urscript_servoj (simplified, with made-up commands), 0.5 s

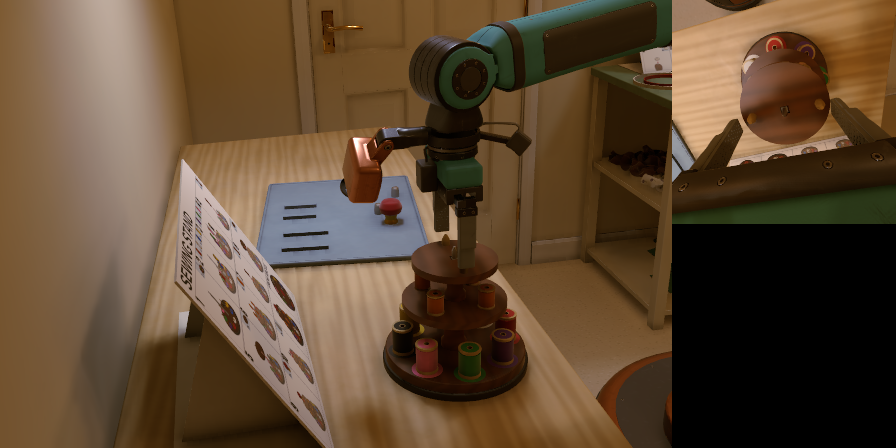R joints 8 1 95 0 83 14, 665 -87 186, -1 1 -100, 38 92 0, 110. Camera 1229 633 601, -44 -81 -39, -87 50 -6
servoj([0.1452, 0.0241, 1.6667, 0.0042, 1.4566, 0.2459])
rq_move(1)

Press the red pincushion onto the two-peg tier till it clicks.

servoj([0.3139, -0.0044, 1.6530, 0.0001, 1.5047, 0.1708])
rq_move(94)
